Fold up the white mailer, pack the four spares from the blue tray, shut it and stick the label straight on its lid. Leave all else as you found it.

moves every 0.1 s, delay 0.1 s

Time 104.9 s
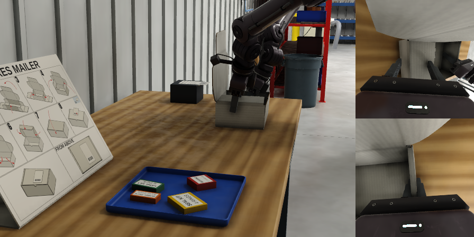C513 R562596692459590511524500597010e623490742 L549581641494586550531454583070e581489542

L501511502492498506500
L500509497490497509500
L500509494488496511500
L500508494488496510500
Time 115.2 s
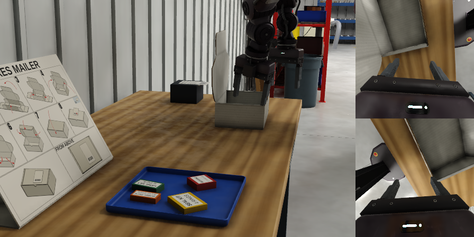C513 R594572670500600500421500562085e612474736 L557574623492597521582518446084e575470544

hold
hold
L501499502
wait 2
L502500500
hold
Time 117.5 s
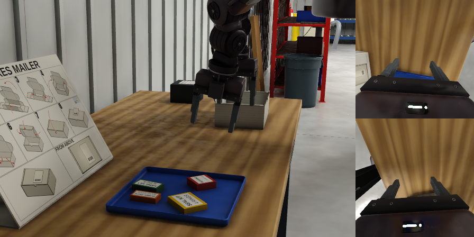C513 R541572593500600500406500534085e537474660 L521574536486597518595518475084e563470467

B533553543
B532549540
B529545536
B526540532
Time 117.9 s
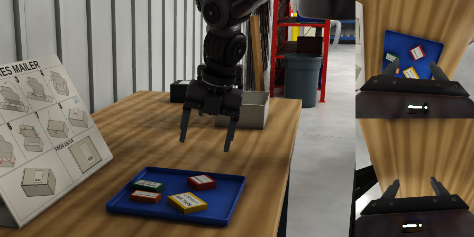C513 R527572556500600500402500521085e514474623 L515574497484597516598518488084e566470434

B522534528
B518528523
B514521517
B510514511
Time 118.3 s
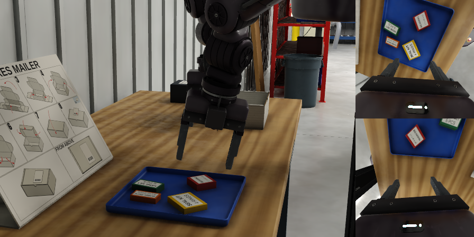C513 R521572531500600500401500512085e502474596 L513574471482597515598518496084e570470413

B505507506
hold
hold
hold
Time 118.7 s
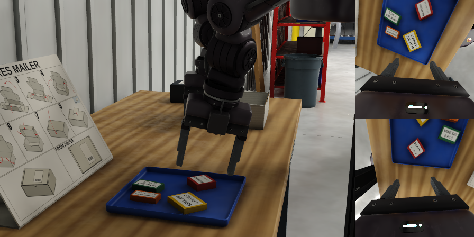C513 R519572525500600500400500510085e499474590 L513574465482597514598518499084e571470408

hold
hold
hold
hold
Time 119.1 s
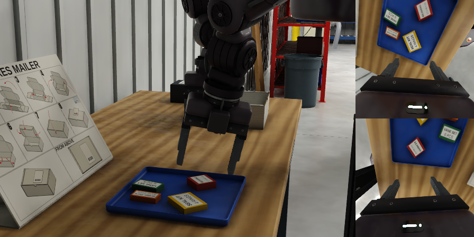C513 R519572525500600500400500510085e499474589 L513574465482597514598518499084e571470408

hold
hold
R500499501500499500500 L501500502500501500507
R496499499500492500500 L499502504498507499500
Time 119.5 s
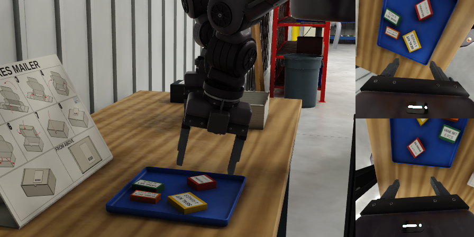C513 R519572525500600500400500510085e499474589 L513574465482597514598518499084e571470408

R492500498500486500500 L497504507497514499500
R490500498500483500500 L496504508496517499500
R490500498500482500500 L497505508496517499500
R490499498500482500500 L497505509496517499500
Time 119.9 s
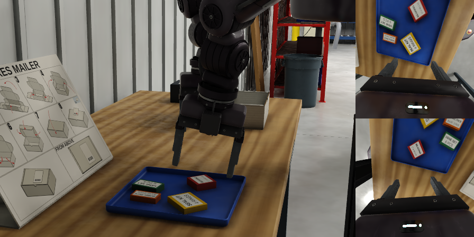C513 R516572524500600500400500492085e499473589 L512576467486598513597517480091e566470411

R490499498499483501500 L497505509496517498500
R490499497499483501500 L497504508496517498500
R491500498500484500500 L497504508497517499500
R495500499500490500500 L496504508497516499500e482496515
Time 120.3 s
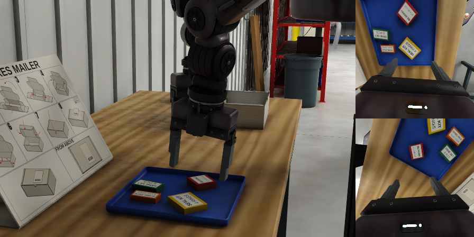C513 R511572523500600500406500465085e498471588 L510578471492599510588512455091e558470416

R499499500e500497496 L496505508496516499500
L496504508496517499500
L497504508496517499500
L497505507496517499500
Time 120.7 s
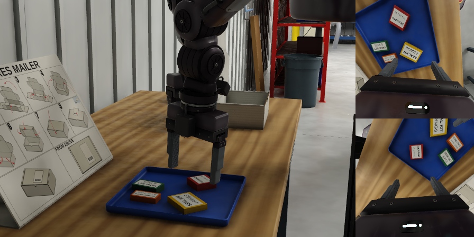C513 R509572522500600500410500457085e498469587 L508581474496600507574508433091e551469423

L497505507497517498500
L497505508497517498500
L497504507496515499500
L498502504498509500500
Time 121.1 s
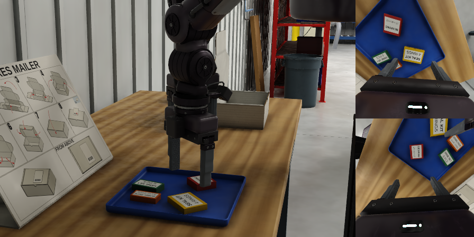C513 R510572522500600500410500457085e498469587 L506583477500600502554502416091e545469430

hold
L501499500500500500500
hold
L501502500
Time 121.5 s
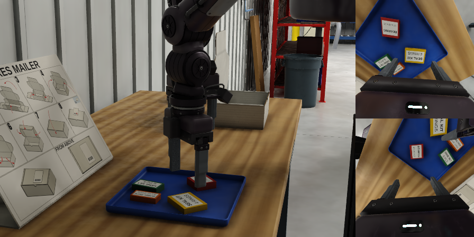C513 R510572522500600500410500457085e498469587 L505584479500600500547500411091e543469433

L501519500
L501536500499501500500e499531508
L501532500e500529507
L501519499
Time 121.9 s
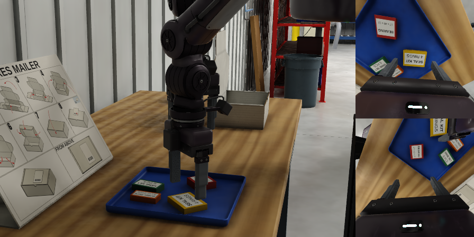C513 R510572522500600500410500457085e498469587 L506592478500600500546500411091e543475435

L500508500
hold
hold
hold
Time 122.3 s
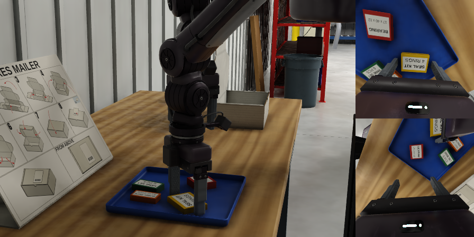C513 R510572522500600500410500457085e498469587 L505598478500600499546499411091e543480436

L501499500
hold
hold
L501499499
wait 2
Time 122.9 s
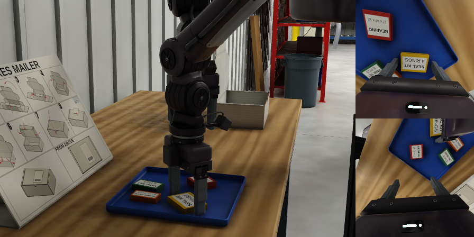C513 R510572522500600500410500457085e498469587 L505598478500600499546499411091e543479436

hold
R501500500500500500488 L501499500500500500469
hold
hold
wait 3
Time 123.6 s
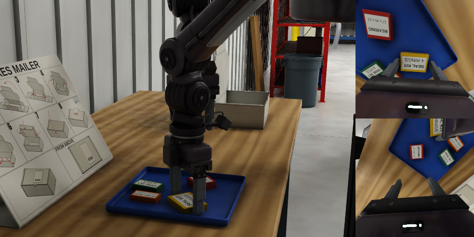C513 R510572522500600500410500457073e498469587 L505598478500600499546499411081e543479435

hold
hold
L501493501500498500500
L501483500500494500500
L502479498500489500500
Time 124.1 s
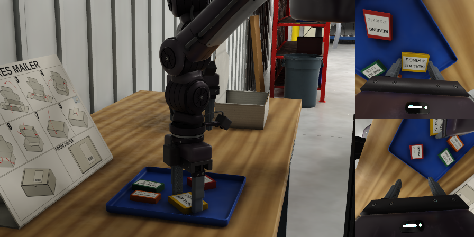C513 R510572522500600500410500457073e498469587 L505596478500600500547500412068e543479435

L503483497500486500500
L503489495500484500500
L503493493500483500500
L504495491500483500500
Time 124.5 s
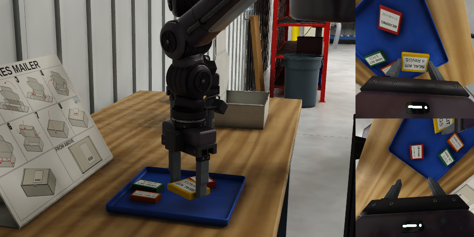C513 R510572522500600500410500457073e498469587 L506589476500600500564500423068e545476431

L504496488500483500500
L505498487500483500500
L506499487500484500500
R503505492 L506500486500484500500
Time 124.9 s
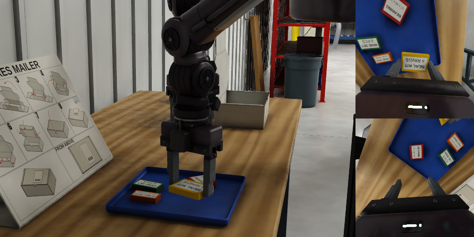C513 R510572522500600500410500457073e498469587 L507588471500600500582500443068e549477426

R508516476 L505499486500483500500
R511524464 L505499486500483500500
R511526460 L505500485500483500500e508501493
R509520470500501500500 L506500485500483500500e508500493
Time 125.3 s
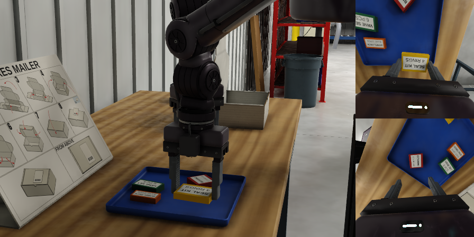C513 R512578513500600500410500457073e499475577 L509588465500600500594500466068e554478421

R505509487 L506499486500484500500e508500493
R502501499500500501500 L506499488500484500500
L505498488499483500500
L505499487499483500500
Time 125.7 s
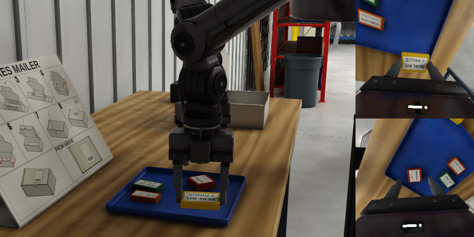C513 R514584504500600501409500458073e501479568 L511588458500600500600500491068e558478417

L505500486500483500500
L505499486500484500500
L505499486500484500500
L504499490500487500500
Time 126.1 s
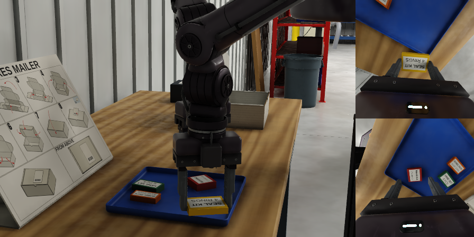C513 R514584504500600501409500457073e501479568 L513588452500600500599500517068e563479414

L502499497500494500500
L501499501
hold
hold
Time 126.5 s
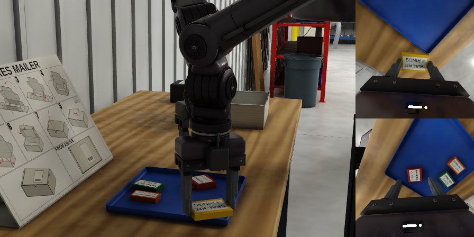C513 R514584504500600500409500457073e501479568 L514588449501600500596500529068e565479413

hold
hold
L500499502
hold
hold
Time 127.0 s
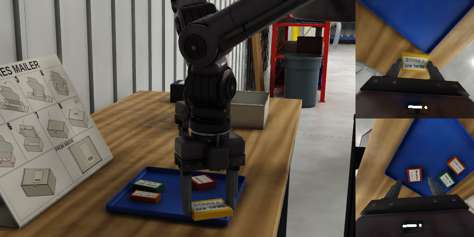C513 R514584504500600501409500457073e501479568 L514588449501600500596500528068e565479413

hold
R500520502
R500538503499501500500
R501533503 L501499501
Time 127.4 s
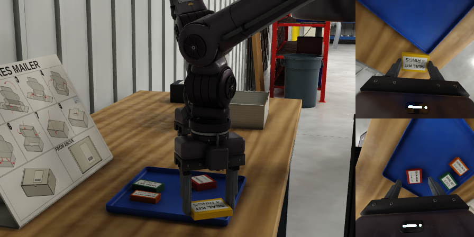C513 R514590505500600500409500458073e501481567 L514588449500600500596500528068e565479413

R500519501e504509495
R501509501e502502495
hold
hold
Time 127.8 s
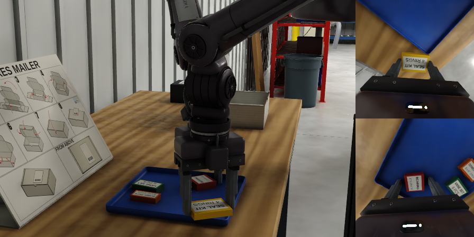C513 R514598505500600500409500458073e503486565 L514588449501600500596500528068e565479413

hold
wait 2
R500499502
hold
R500499501
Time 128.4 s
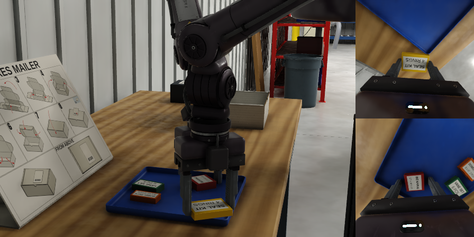C513 R514598505500600500409500458073e503486566 L514588449501600500596499528068e565479413

hold
hold
hold
R501499501500500500467
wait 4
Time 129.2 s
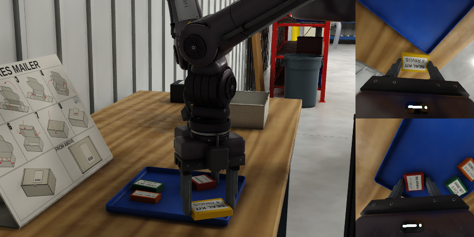C513 R514598505500600500409500458051e503486565 L514588449501600500596499528068e565479413

hold
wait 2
R501490502
R501474501500500500490
R503461499500501500500
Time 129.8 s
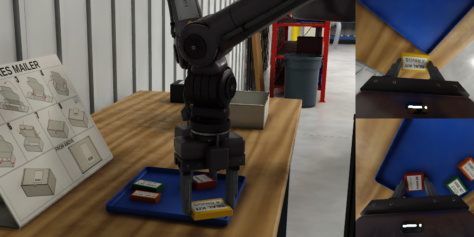C513 R514596505500600500409500458047e503485566 L514588449501600500596499528068e565479413

R508455498
R511453497500501500500
R512454495500502499500e497476497
R512455495e498474495
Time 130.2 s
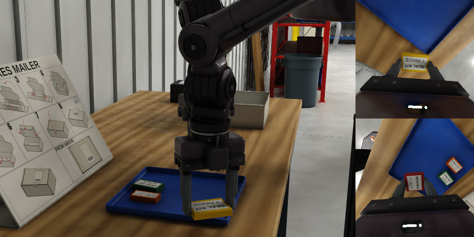C513 R517577504500600499409499459047e500476569 L514588449501600500596499528068e565479413

R512454495500501500500e500465492 Le497501502
R512454495500501500500e503453489
R512455495500501500500e506449490
R512454495500502500500e508457493
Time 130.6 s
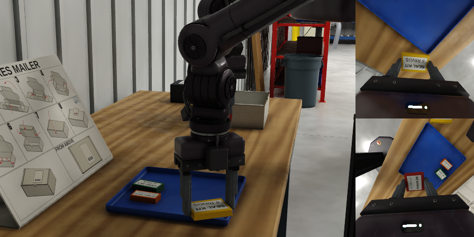C513 R521557501500600499408500462047e500460566 L514588449501600500596499528068e565479413

R512454495e510460495
R510466498501501499500e509470497
R505484499
hold
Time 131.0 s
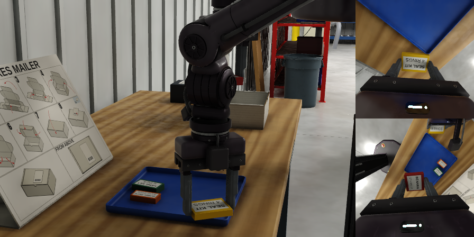C513 R526539499500600500407500464047e504442564 L514588449501600500596499528068e565479413

R500499501
hold
B499498498
B496491490
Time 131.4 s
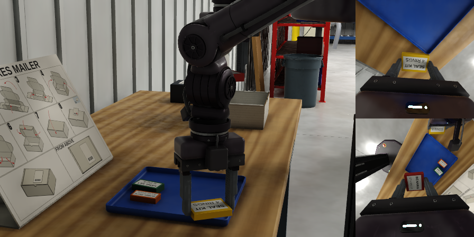C513 R526538498501600500407501464047e504442564 L514588449501600500596499528068e565479413

B493480479
B489470468
B484461459
B480454451
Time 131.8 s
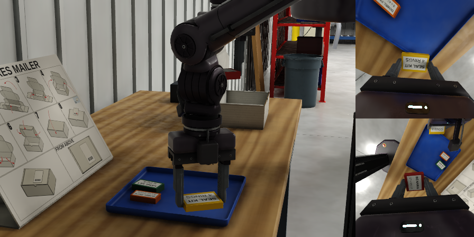C513 R525538510500600501405501469047e507442579 L510588462500600501597499523068e559479424

B478448444
B476444439
B475442437
B474441436
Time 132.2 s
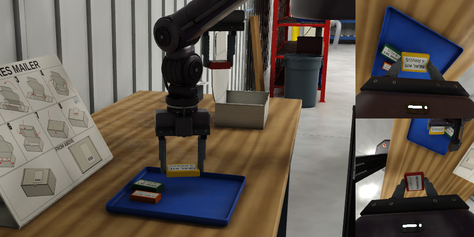C513 R526538550501600500401501486047e519442619 L503588505501600500600499506068e544479457

B475441436
B476444439
B478449444
B480455451
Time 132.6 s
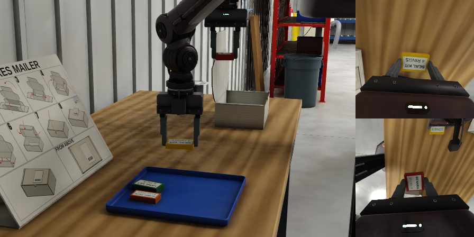C513 R535538593501600500400501505047e542442661 L504588554501600499599499486068e535479499

B484462459
B488470468
B492480478
B496490489
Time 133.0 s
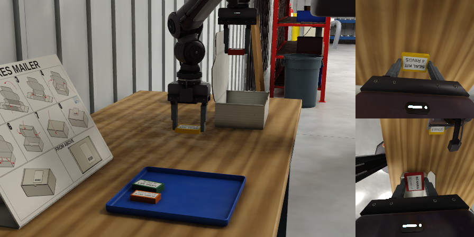C513 R547538621500600499402500518047e561442687 L510588586500600499596500473068e534479527

hold
hold
hold
hold
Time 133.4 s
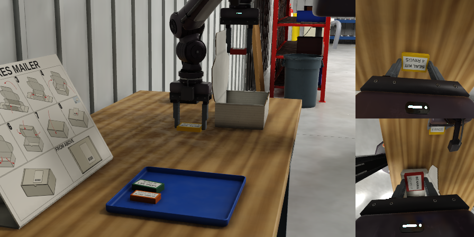C513 R548538624500600500402501520047e565442691 L511588590500600499596499472068e534479531

hold
hold
hold
hold
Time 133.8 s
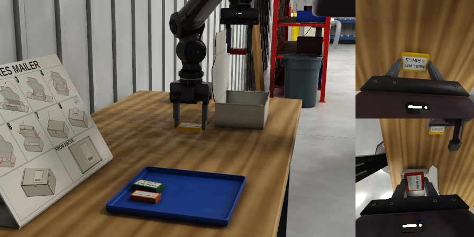C513 R548538624500600500402500520047e565442691 L511588590500600500596500472068e534479531

R502500503
R508501523 L501499500500498500500
R514502544500501500500 L502499502500496500500
R517506553 L502498503500497501500
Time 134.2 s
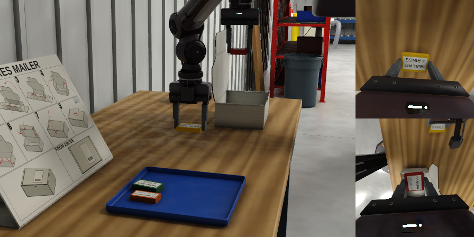C513 R548538626500600500402500520047e566442695 L511588589501600500596499472068e534479531

R517511553500501500500e524502543
R515518549
R514523545
R514529541500501500500
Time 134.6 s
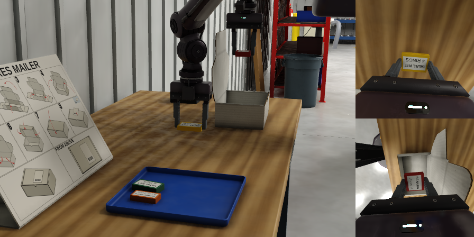C513 R556544651500600500402500522047e577444714 L511588590500600500597500475068e534479531

R512533539
R512537537501501500500e517518520
R511539535e519524521
R511539534500501501500e525536523
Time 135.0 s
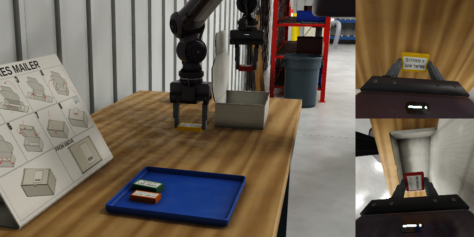C513 R560556666501600499403501523047e586452727 L511588590500600500597500475068e534480531

R511537532e527535522
R507522520e517520512
R503506506
hold
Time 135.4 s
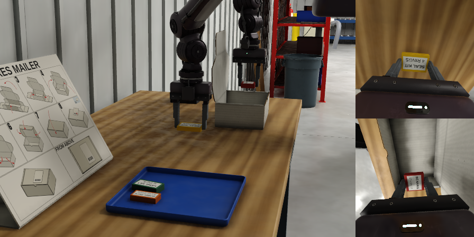C513 R565574681500600499403500524047e597464735 L511588590500600500597500475068e534480531

R500498498
hold
hold
hold
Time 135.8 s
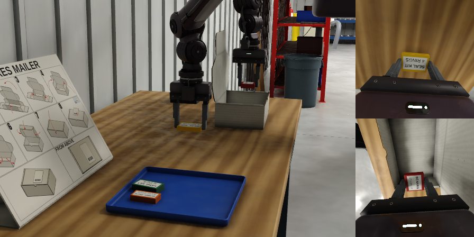C513 R565573681500600500403500524047e597465735 L511588590500600500597500475068e534480531

R501499499
hold
hold
hold
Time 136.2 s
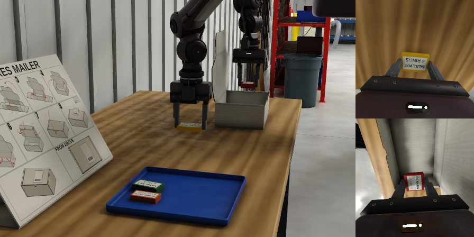C513 R565573681500600500403500524047e597465735 L511588590500600500597500475068e534480531

R501519499500501500500
R502538499
R502542500500501500500e495531494
R501538500
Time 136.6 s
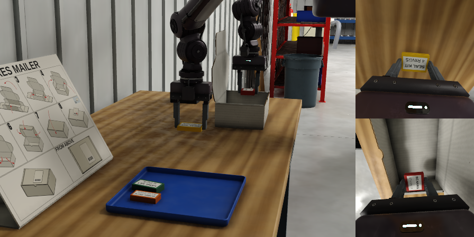C513 R565582680500600500403500525047e594469734 L511588590500600500597500475068e534480531

R501532500
R501525500
R501513500
R501503499
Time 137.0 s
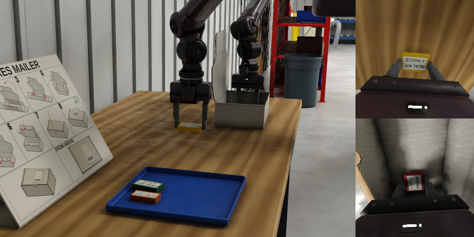C513 R565597681501600500403501525047e593479731 L511588590500600500597500475068e534479531

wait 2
R501499500500500500540
R501500500500500500540
R501500500501500500540
R501499500501500500540
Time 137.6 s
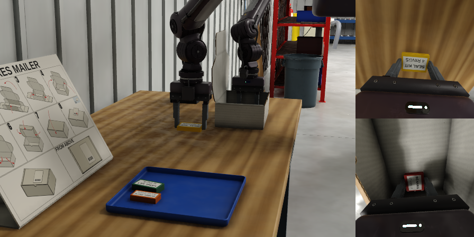C513 R565598681500600500403500525048e593480731 L511588590500600500597500475068e534479531

R501499500500500500537
hold
hold
hold
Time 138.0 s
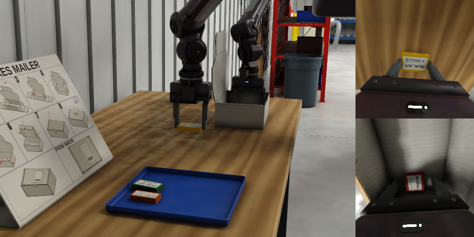C513 R565598681500600500403500525093e593480731 L511588590500600500597500475068e534479531

R501496500 L505499500
R501480500 L524496505
R501463500 L545492509
R501455500e506475508 L554490511
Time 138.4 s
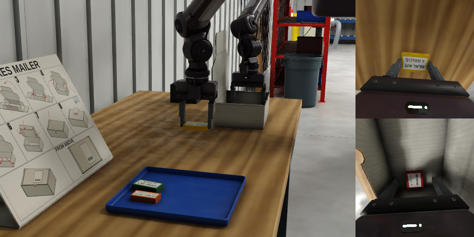C513 R565594681500600500403500525093e594478732 L515587591500600500597500475068e535480530

R502456503 L555491512
R506466519500502500500 L554491514500500499500e497505510
R510478532500503500500 L551490517e494504516
R508489524 L548488523
